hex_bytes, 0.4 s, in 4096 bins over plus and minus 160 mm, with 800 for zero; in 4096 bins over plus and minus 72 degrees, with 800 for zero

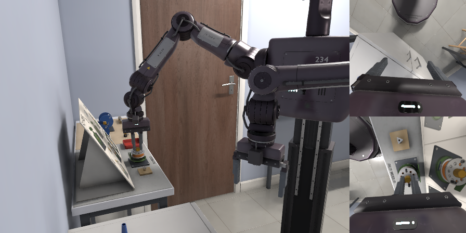R -167 415 1037, 0 100 0, -97 0 -24, 16. L 216 371 635, 0 100 0, 81 0 -59, 110. Base. Camera 486, -1 27 96, 100 2 0

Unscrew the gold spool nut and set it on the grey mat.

7FE8007DF80680330DFF8800800800800800800000800800800
